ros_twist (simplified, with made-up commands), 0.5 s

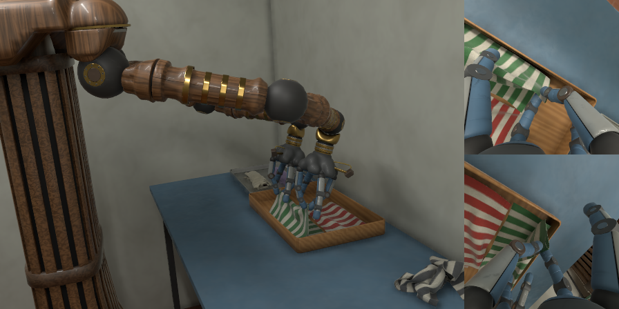R 664 -82 137, -34 -3 -94, -93 17 33, 0, tips 0 -10 179, 116 0 177, -1 9 179, -116 0 177. L 643 138 116, -34 -4 -94, -93 17 33, 0, tips 0 10 179, 115 0 177, 0 -10 179, -123 0 175. Base. Camera 128 -1463 725, 20 94 -26, 97 -23 -8

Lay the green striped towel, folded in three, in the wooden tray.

right_twist: {linear: {x: 0.043, y: 0.003, z: -0.042}, angular: {x: 0.00, y: 0.01, z: 0.02}}
right_gripper: {position: 0.000}
right_thumb: {thumb_x: 0.000, thumb_y: 0.000, thumb_z: 0.000}
right_index: {index_x: 0.000, index_y: 0.000, index_z: 0.000}
right_middle: {middle_x: 0.000, middle_y: 0.000, middle_z: 0.000}
right_ring: {ring_x: 0.000, ring_y: 0.000, ring_z: 0.000}
left_twist: {linear: {x: 0.040, y: 0.003, z: -0.037}, angular: {x: 0.00, y: 0.00, z: 0.00}}
left_gripper: {position: 0.001}
left_thumb: {thumb_x: 0.000, thumb_y: 0.000, thumb_z: 0.000}
left_index: {index_x: 0.000, index_y: 0.000, index_z: 0.000}
left_middle: {middle_x: 0.000, middle_y: 0.000, middle_z: 0.000}
left_ring: {ring_x: 0.000, ring_y: 0.000, ring_z: 0.000}
cmd_vel: {linear: {x: 0.000, y: 0.000}, angular: {z: 0.000}}
